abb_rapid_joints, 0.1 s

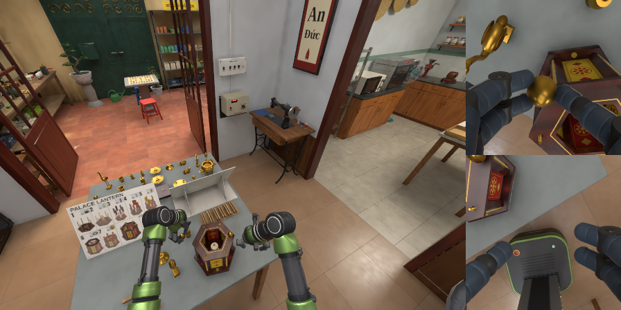R joints -5 -3 121 38 -99 109, 463 -128 1097, 17 -2 -99, -9 -100 0, 53, tips 0 -36 145, 12 35 146, -12 34 146. L joints 0 10 96 25 -75 143, 574 175 1034, -3 -1 -100, 79 -62 -1, 17, tips 0 18 145, 12 -16 147, -12 -15 146. Torso joints 822. Base. Head -6 38. Camera 120 -9 1841, 78 -9 -61, -11 -99 0
T_ROB_R: MoveAbsJ [-4.6,-3.0,121.4,37.9,-98.7,108.9], vmax, fine, tool0;
T_ROB_R: g_MoveTo 53.0;
T_ROB_R: Set_thumb [0.0,-35.6,145.2];
T_ROB_R: Set_index [11.5,34.6,146.5];
T_ROB_R: Set_middle [-11.5,34.4,146.3];
T_ROB_L: MoveAbsJ [0.1,10.0,95.9,24.9,-75.3,142.7], vmax, fine, tool0;
T_ROB_L: g_MoveTo 16.6;
T_ROB_L: Set_thumb [0.0,17.9,145.0];
T_ROB_L: Set_index [11.5,-16.3,146.5];
T_ROB_L: Set_middle [-11.5,-15.4,146.0];
Set_torso [822.3];
Set_base [0.0,0.0,0.0];
Set_head [-6.3,37.8];

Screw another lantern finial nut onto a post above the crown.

T_ROB_R: MoveAbsJ [-4.5,-3.0,121.4,38.0,-98.7,108.9], vmax, fine, tool0;
T_ROB_R: g_MoveTo 53.4;
T_ROB_R: Set_index [11.5,34.9,146.5];
T_ROB_R: Set_middle [-11.5,34.7,146.3];
T_ROB_L: MoveAbsJ [-7.1,17.1,85.8,22.2,-69.6,145.8], vmax, fine, tool0;
T_ROB_L: g_MoveTo 1.9;
T_ROB_L: Set_thumb [0.0,9.8,142.0];
T_ROB_L: Set_index [11.5,-8.8,143.8];
T_ROB_L: Set_middle [-11.5,-10.7,144.4];
Set_base [0.0,0.1,0.0];
